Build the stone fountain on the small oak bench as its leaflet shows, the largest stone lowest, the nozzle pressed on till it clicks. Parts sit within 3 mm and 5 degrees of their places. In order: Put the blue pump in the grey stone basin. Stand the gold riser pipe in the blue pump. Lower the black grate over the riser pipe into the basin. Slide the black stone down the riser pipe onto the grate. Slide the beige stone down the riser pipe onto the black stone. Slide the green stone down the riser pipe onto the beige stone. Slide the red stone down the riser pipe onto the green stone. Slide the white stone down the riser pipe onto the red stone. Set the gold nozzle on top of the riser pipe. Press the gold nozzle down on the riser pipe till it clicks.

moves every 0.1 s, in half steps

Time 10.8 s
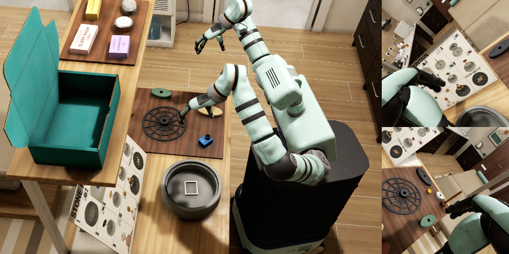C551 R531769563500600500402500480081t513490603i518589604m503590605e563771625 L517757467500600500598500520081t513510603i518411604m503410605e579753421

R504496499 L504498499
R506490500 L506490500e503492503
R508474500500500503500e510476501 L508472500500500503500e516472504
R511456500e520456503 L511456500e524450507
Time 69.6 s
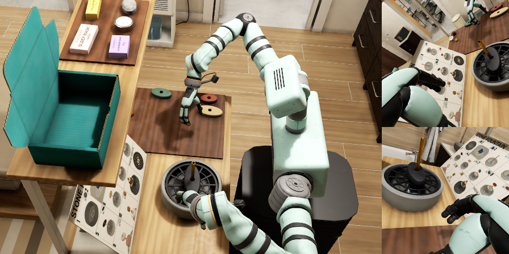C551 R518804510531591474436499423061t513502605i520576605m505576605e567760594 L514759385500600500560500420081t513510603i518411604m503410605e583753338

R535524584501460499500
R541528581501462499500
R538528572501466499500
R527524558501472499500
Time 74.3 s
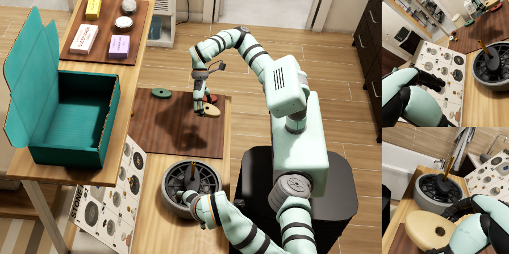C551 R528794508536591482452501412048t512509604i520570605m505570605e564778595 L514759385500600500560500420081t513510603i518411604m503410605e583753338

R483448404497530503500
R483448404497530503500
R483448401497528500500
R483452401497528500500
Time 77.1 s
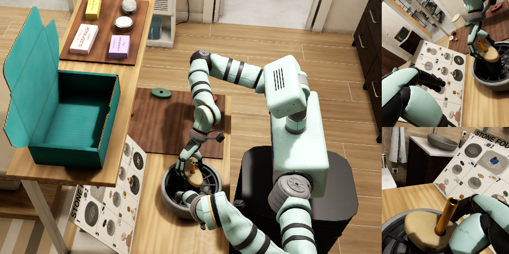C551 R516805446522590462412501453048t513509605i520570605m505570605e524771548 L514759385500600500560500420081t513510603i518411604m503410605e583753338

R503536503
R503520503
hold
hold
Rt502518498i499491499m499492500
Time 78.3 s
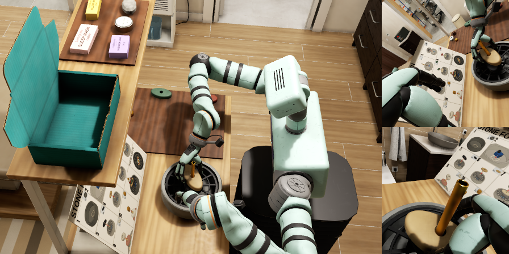C551 R516810445522590462412501453053t513506605i520572605m505572605e524775548 L514759385500600500560500420081t513510603i518411604m503410605e583753338

Rt500495500i500505500m500505500
Rt500496500i500503500m500503500
Rt500498500i500502500
hold
R500490503
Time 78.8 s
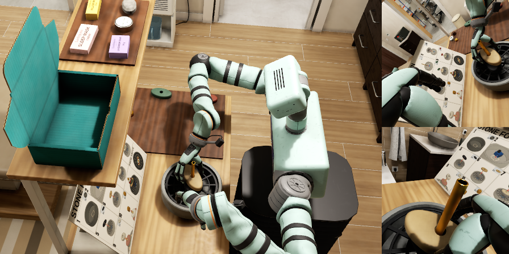C551 R516810446522590462412501453060t513503605i520575606m505575605e524775548 L514759385500600500560500420081t513510603i518411604m503410605e583753338

R499472507
R494454520
R481444547e517478540
R469444573501496501500t500498500i500502500m500502501
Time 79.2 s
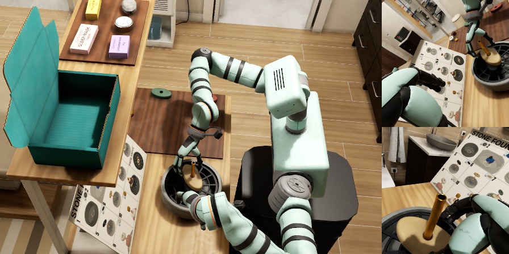C551 R513801450522590462412501453060t513503605i520576606m505575605e526770553 L514759384500600500560500420081t513510603i518411604m503410605e583753338

R466462593507492504500
R467480603514486509500m500502500
R470496606520482511500
R473502606523480514500
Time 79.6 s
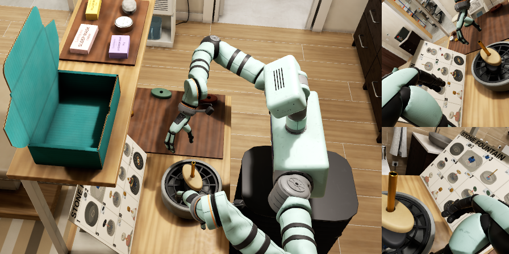C551 R505797472519594472417500445064t513501605i520577606m505577605e534769569 L514759385500600500560500420081t513510603i518411604m503410605e583753338

R474506607523480514500
R474508607521480516500
R476512609521480518500
R474514610521480518500
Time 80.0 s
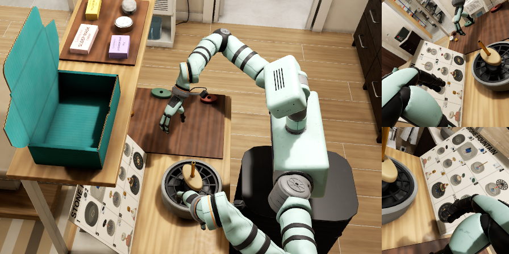C551 R499799496509599489426500433064t513501605i520577606m505578605e545770581 L514759385500600500560500420081t513510603i518411604m503410605e583753338

R476514609520480517500
R476516606520480517500
R474518607520480520500
R476518606518480521500
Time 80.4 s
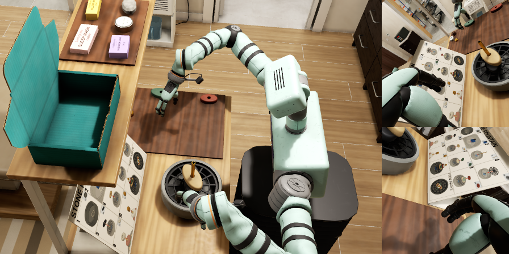C551 R492803520496600503437500422064t513501605i520577606m505578605e556772590 L514759385500600500560500420081t513510603i518411604m503410605e583753338

R478520606517482520500
R477522607515482521500
R476524606514480523500
R477528605514480523500
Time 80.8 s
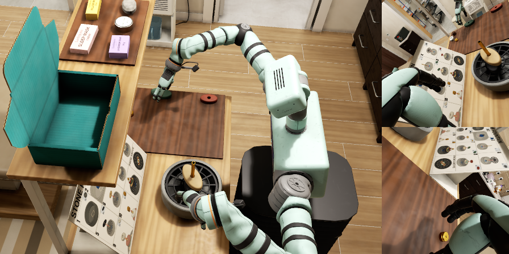C551 R485808543478597512450499414064t513501605i520577606m505578605e567775596 L514759385500600500560500420081t513510603i518411604m503410605e583753338

R478534600514480523500
R481536592513482521500
R486528571510488518500
R491518545507492513500
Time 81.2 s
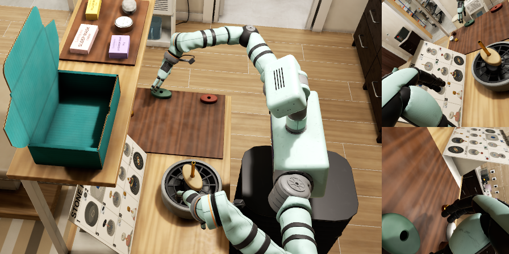C551 R480816563462591515461499408064t513501605i520577606m505578605e573779598 L514759385500600500560500420081t513510603i518411604m503410605e583753338

R497508520
R501500504
hold
hold
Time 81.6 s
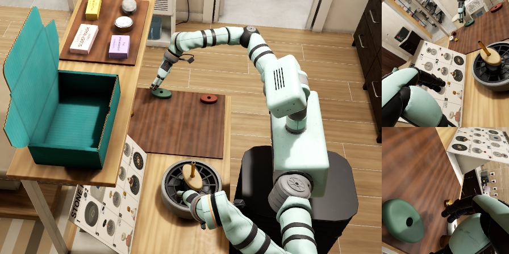C551 R479817566460590516463500407064t513501605i520577606m505578605e574780599 L514759385500600500560500420081t513510603i518411604m503410605e583753338

hold
hold
R501496499
R501496496
hold
